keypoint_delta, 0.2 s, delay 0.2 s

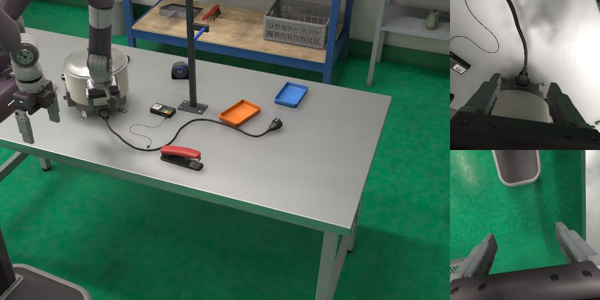R -476 898 1276, 0 100 0, 43 0 90, 94. L -401 1092 1685, -10 92 38, -96 0 -27, 75. Base. Camera 2028, 0 61 80, 100 0 0

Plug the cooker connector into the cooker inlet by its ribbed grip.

done
